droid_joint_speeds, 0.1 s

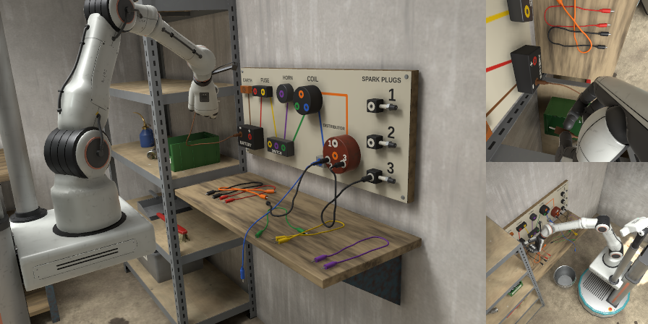R joints -31 21 93 35 37 112, 672 489 1104, 50 85 -14, -13 -8 -99, 0, tips 24 50 156, 26 77 158, 9 64 89, -15 61 79, -32 60 72. Torso joints 512. Base. Camera -118 -1049 1315, 49 83 -26, 85 -52 -7

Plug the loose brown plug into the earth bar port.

[0.07, 0.26, -0.58, -0.60, 0.24, -0.07, 1.00, 0.000, 0.000, 0.000, 0.000, 0.000, 0.000, 0.000, 0.000, 0.000, 0.000, 0.000, 0.000, 0.000, 0.000, 0.000, 0.000, 0.000, 0.000, 0.00]
